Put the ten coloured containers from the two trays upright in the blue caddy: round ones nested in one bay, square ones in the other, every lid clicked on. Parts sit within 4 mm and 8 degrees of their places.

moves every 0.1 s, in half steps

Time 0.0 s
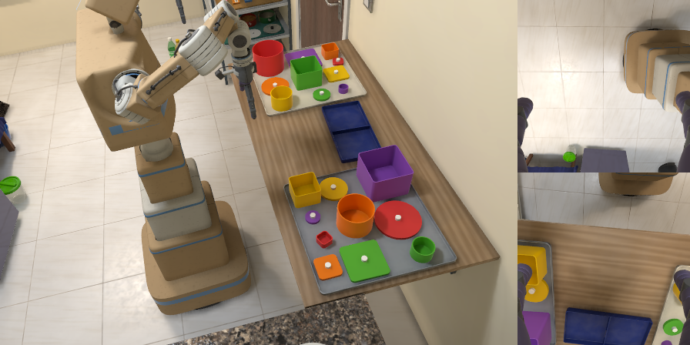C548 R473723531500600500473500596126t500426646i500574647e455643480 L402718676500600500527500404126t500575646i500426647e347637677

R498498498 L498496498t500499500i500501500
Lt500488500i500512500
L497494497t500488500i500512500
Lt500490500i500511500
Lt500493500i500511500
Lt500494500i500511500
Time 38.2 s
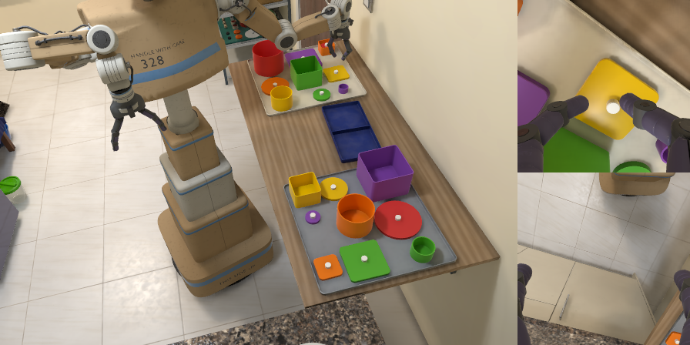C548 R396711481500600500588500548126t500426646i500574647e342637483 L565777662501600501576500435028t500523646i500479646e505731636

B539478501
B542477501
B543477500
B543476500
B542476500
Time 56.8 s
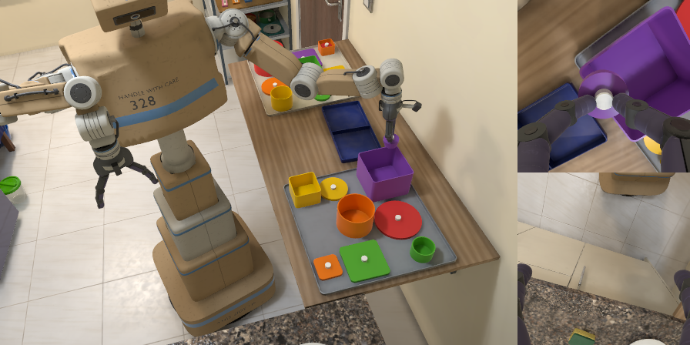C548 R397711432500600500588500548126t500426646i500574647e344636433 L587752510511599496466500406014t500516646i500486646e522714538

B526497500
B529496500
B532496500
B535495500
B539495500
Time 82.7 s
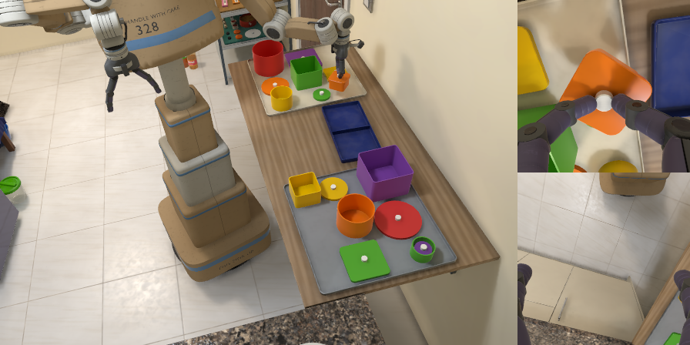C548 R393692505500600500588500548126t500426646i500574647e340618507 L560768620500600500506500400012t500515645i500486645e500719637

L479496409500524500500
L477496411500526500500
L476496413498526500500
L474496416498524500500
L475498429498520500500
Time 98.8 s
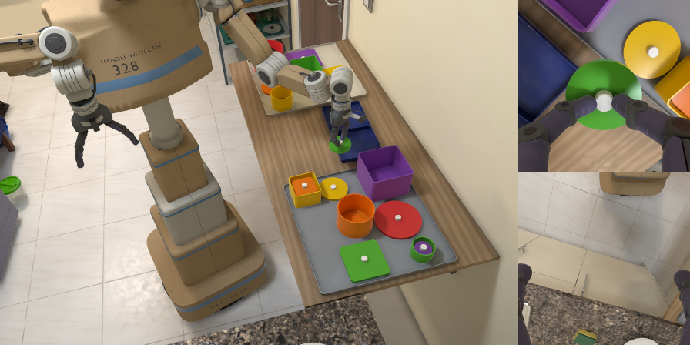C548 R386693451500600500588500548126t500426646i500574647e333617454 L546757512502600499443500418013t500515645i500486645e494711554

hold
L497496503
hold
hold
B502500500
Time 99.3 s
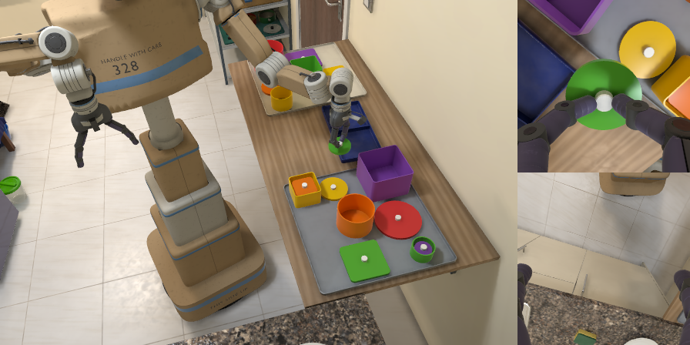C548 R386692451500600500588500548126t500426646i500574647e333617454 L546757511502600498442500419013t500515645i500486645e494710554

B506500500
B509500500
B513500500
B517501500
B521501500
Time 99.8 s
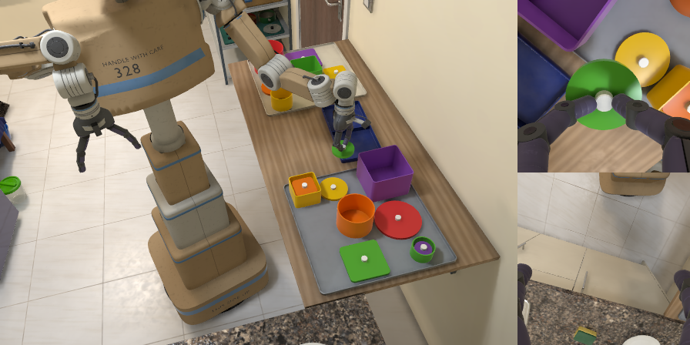C548 R388692447500600500588500548126t500426646i500574647e336618449 L548757507502600498442500418013t500515645i500486645e497710548

B524501500
B527501500
B531501501
B533500501
B535501500
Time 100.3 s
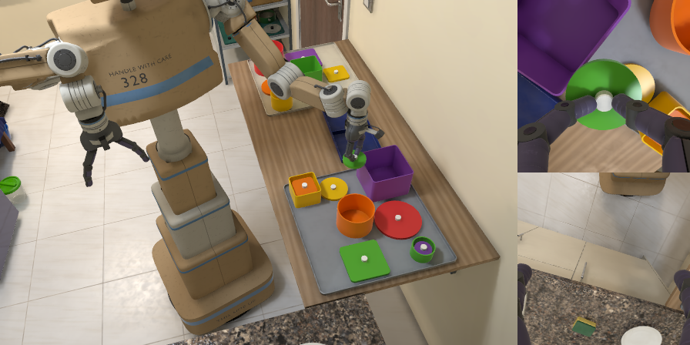C548 R397692433500600500588500548126t500426646i500574647e344618435 L557757494502600498442500418013t500515645i500486645e505710535

B537501500
B539501500
B542501500
B541501500
B543501500
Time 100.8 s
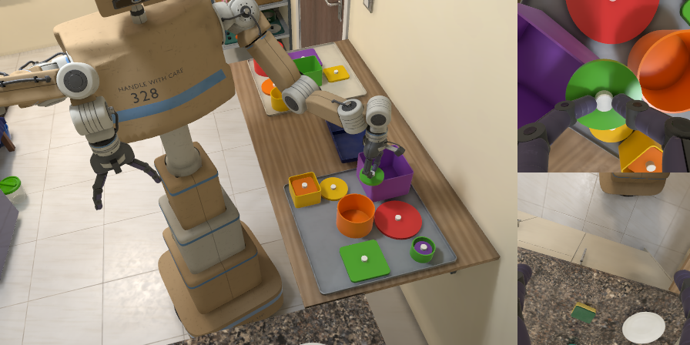C548 R408693414500600500588500548126t500426646i500574647e354618417 L568757475502600498442500418013t500515645i500486645e516710517

B543501500
B543501501
B542501501
B541501500
B541502500
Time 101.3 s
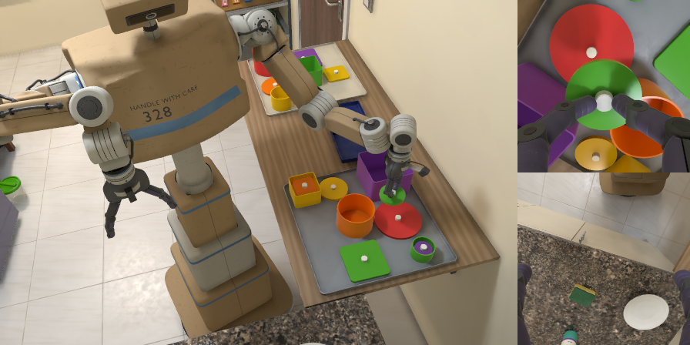C548 R420693394500600500588500548126t500426646i500574647e366617397 L579757455502600498442500418013t500515645i500486645e527711497

B540502500
B537501500
B536500500
B533501500
B530501500
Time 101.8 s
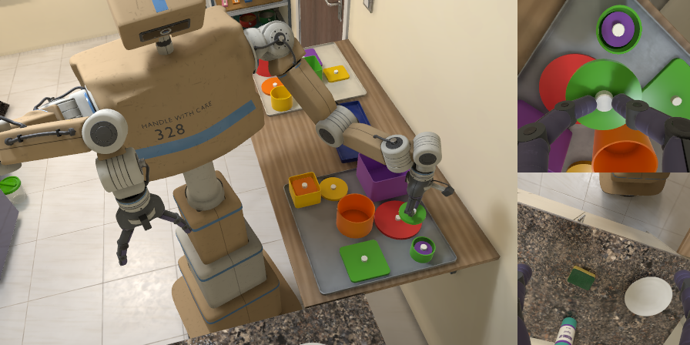C548 R430693377500600500588500548126t500426646i500574647e376617379 L590757438502600498442500418013t500515645i500486645e538711480

B527501501
B524500501
B521500500
B518501500
B514501500
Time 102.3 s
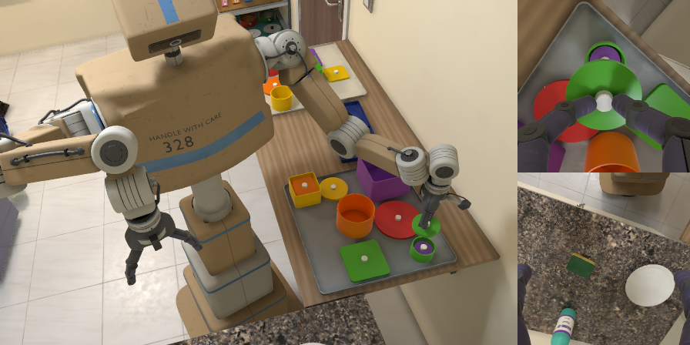C548 R436692366500600500587500548126t500426646i500574647e383617368 L596757427502600498442500418013t500515645i500486645e544711469

B509500500
B505500500
hold
hold
hold
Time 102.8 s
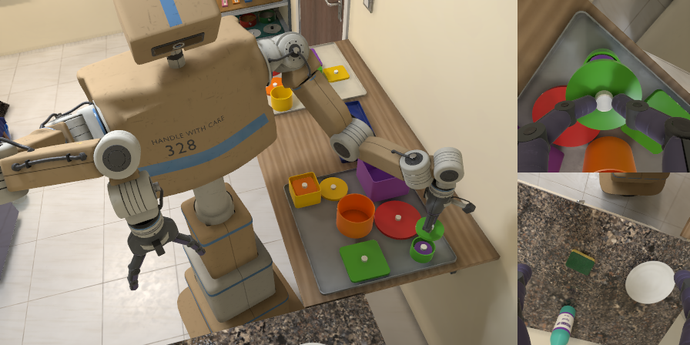C548 R438692364500600500588500548126t500426646i500574647e384617366 L597757425502600498442500418013t500515645i500486645e545711467

hold
L498518502
L498542502
L498556502
L499562504
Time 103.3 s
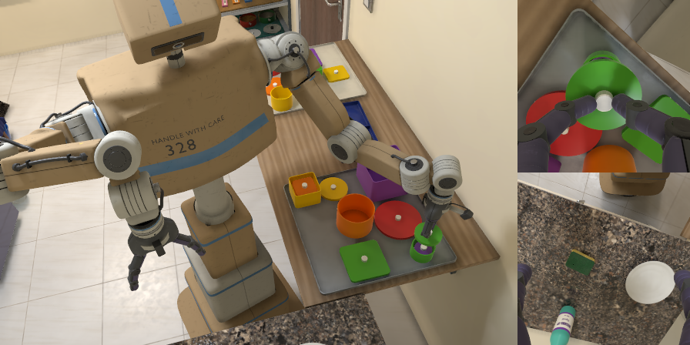C548 R438693363500600500588500548126t500426646i500574647e384618366 L598765425502600498442500418013t500515645i500486645e543711465

L497552503500498498500
L498536502
L498516502
hold
hold
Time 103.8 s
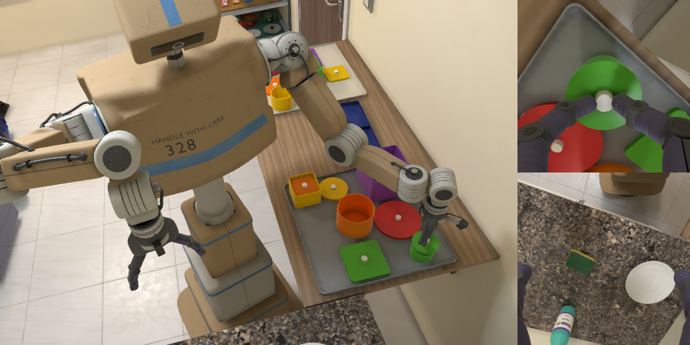C548 R438692364500600500588500548126t500426646i500574647e384617366 L598774425502600499443500418013t500515645i500486645e541711463

hold
hold
hold
L496496501
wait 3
L495502505495500495500
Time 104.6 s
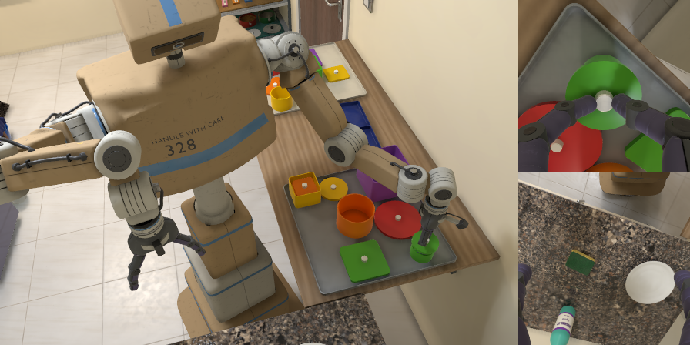C548 R438692364500600500588500548126t500426646i500574647e384617366 L598774425503600499443500418013t500515645i500486645e541712463

L492510508490500490500
L492512508490500488500
L494510507492500490500
L497506503
L500502498500500500500
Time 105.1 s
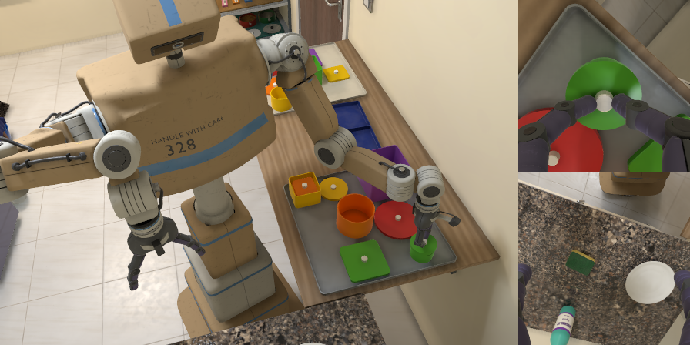C548 R438692364500600500588500548126t500426646i500574647e384617366 L597778426510599492443499418013t500515645i500486645e535717467

L505504495508500508500
L505506497513500515500
L500508500510500512500
L498510502
L495512503
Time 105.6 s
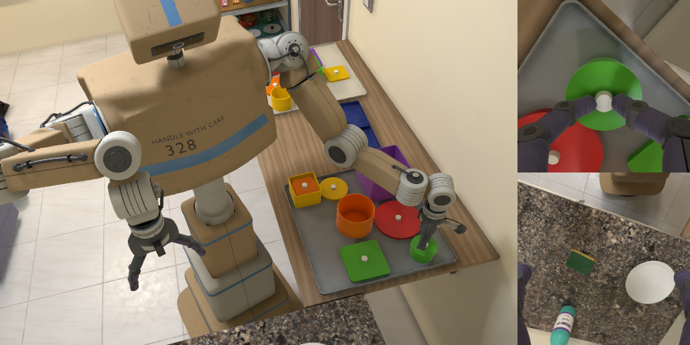C548 R438693363500600500587500548126t500426646i500574647e384617366 L598780425502600498443500418013t500515645i500486645e541711462

L495518503
hold
L497516503
L497516503
hold
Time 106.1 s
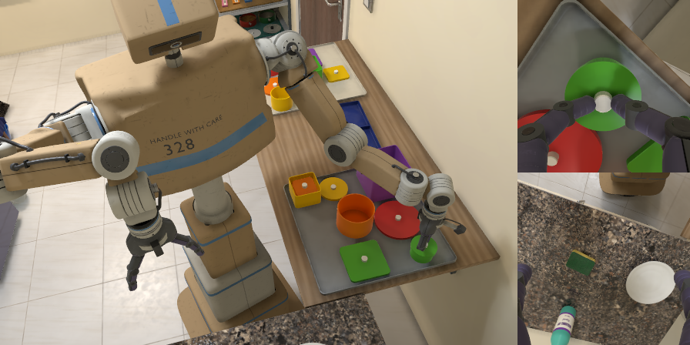C548 R437693363500600500588500548126t500426646i500574647e385618366 L598781425502600498443500418013t500514644i500485645e541710461

hold
L497508505
L497502505
L497496503
L497488503
L497478505
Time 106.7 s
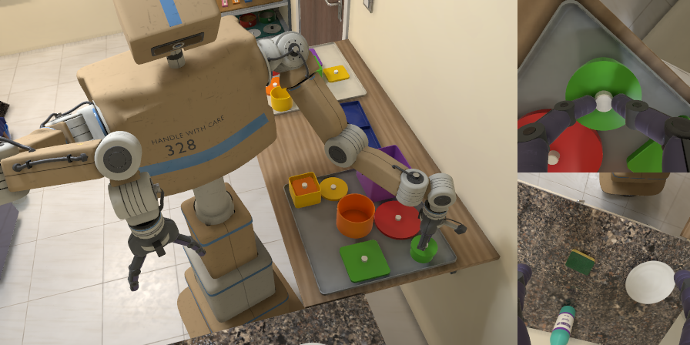C548 R438693363500600500587500548126t500426646i500574647e385618366 L598780425502600499443500418013t500515645i500486645e541711462

L495466505
L495448503
L498434502
L500426502
L498422502
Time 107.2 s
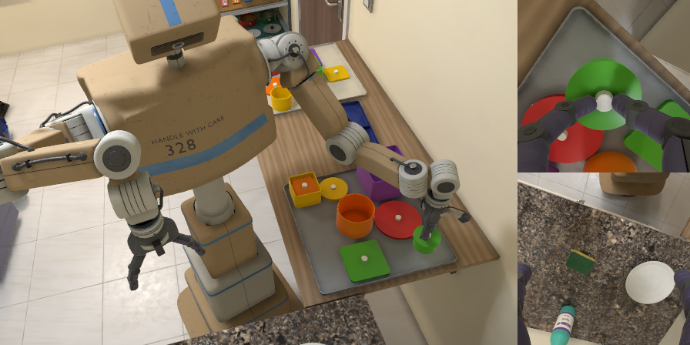C548 R438692364500600500587500548126t500426646i500574647e384617366 L598766425503600498443500418013t500515645i500486645e543711465

L497432503
L497444503
L498456502
L498468502
hold
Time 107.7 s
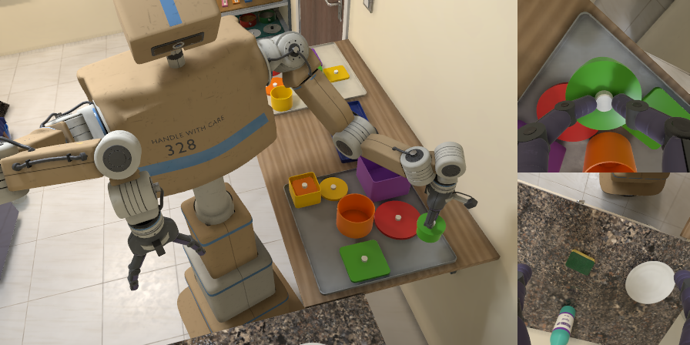C548 R438692364500600500588500548126t500426646i500574647e384617366 L598753425503600498443500418013t500515645i500486645e548709468

hold
L496496501
hold
hold
hold
B496496502
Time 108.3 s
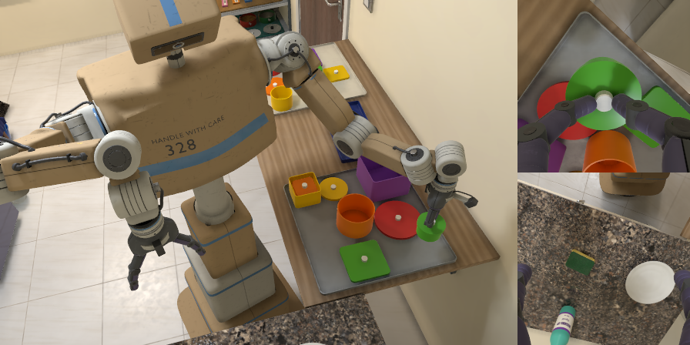C548 R438692364500600500587500548126t500426646i500574647e384617366 L598752425502600498443500418013t500515645i500486645e548709468

B490490507
B483483511
B476476515
B470469519
B466465522
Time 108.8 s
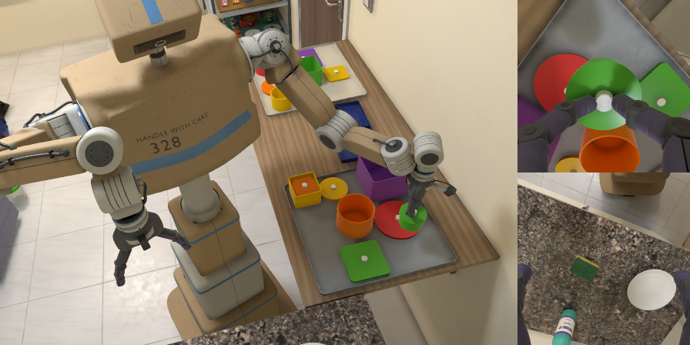C548 R428692368500600500585500552126t500426646i500574647e374617367 L585752437502600499447500415013t500515645i500486645e533710477

B462461525
B460459526
B459457527
B460458527
L498496502 B461459526
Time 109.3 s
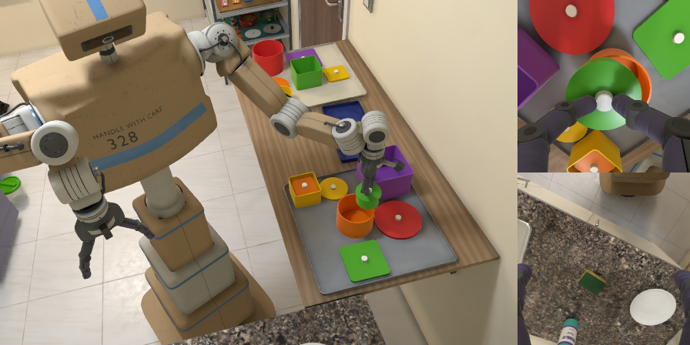C548 R410692373500600500580500560126t500426646i500574647e355617369 L560752456502600499455500411013t500515645i500486645e502709493

B463462524
B467467521
B473473517
B479479514
B487486509
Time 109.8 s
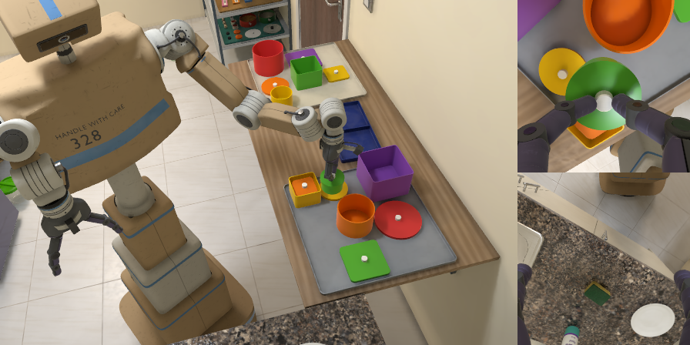C548 R391692377500600500575500566126t500426646i500574647e340618368 L534752473503600499462500407013t500515645i500486645e477709503

B493493504
hold
hold
hold
hold
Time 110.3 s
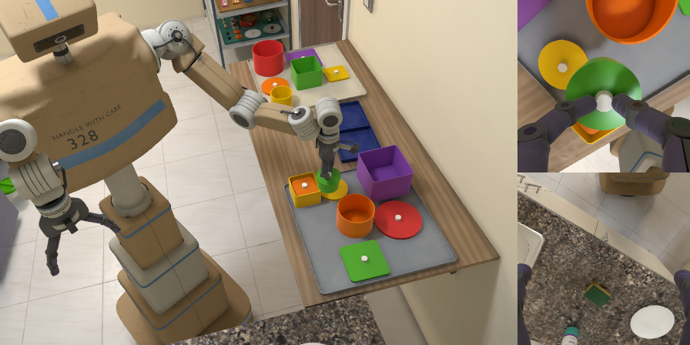C548 R391693378500600500574500567126t500426646i500574647e338618368 L533752474503600499463500407013t500515645i500486645e474709504

hold
hold
hold
Lt500490496i500512496
hold
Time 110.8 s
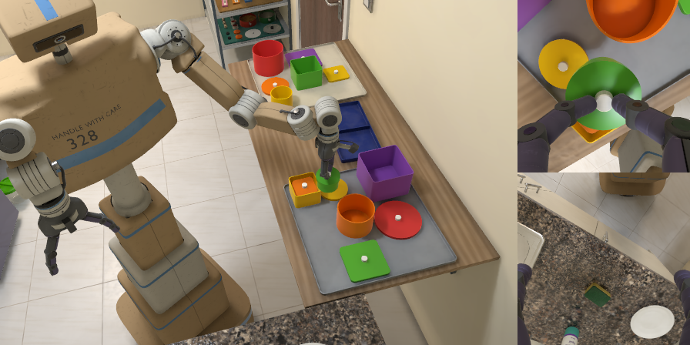C548 R390692378500600500574500567126t500426646i500574647e338617368 L532752474503600499463500407013t500515645i500486645e474709504

hold
hold
hold
L500488508500498500500
L508482520500494500500
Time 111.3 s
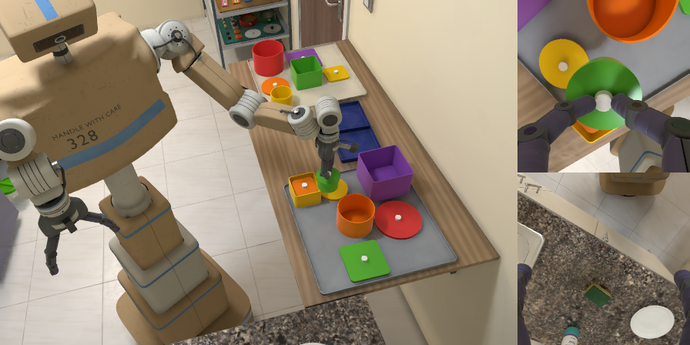C548 R391692378500600500574500567126t500426646i500574647e338617368 L533751475503600499464500407013t500515645i500485646e475709505

L517486543500488500500i500514495
L527492563500484500500
L532496577500480500500
L532498585500476500500
L525500588500476500500
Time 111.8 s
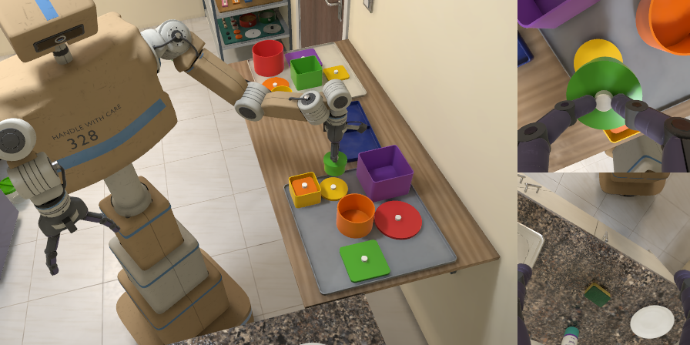C548 R391692378500600500574500567126t500426646i500574647e338617368 L540750492502600499480499402013t500515645i500486646e478707511

L521500589500478498500
L518500592502476498500
L512500593502476500500
L508500594500476500500
L502502593500476498500
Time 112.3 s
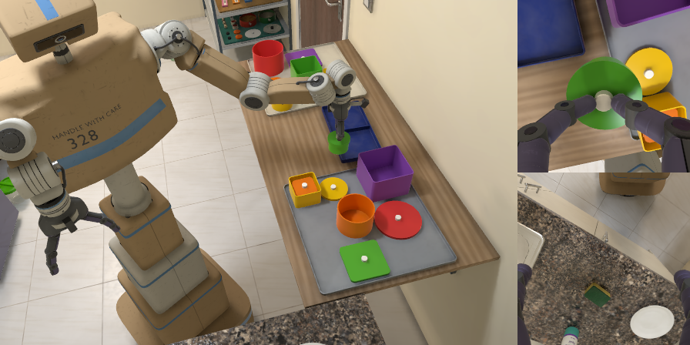C548 R391692378500600500574500567126t500426646i500574647e338618368 L546751517502600499501499400013t500515645i500486646e481706521

L495502595502476498500
L489500594502478500500
L485500593502476500500
L479502592502476500500
L473502592500476500500
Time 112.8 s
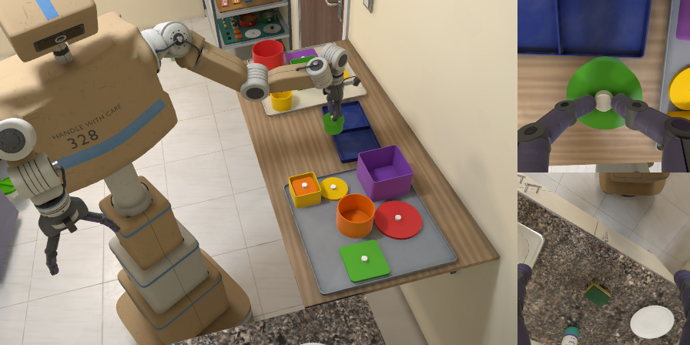C548 R391692378500600500574500567126t500426646i500574647e338618368 L543753542502600500524500403013t500515645i500486646e479706533

L468500589500476500500
L462502588502476500500
L460502585502478500500
L456502585502476500500
L453502582502476500500
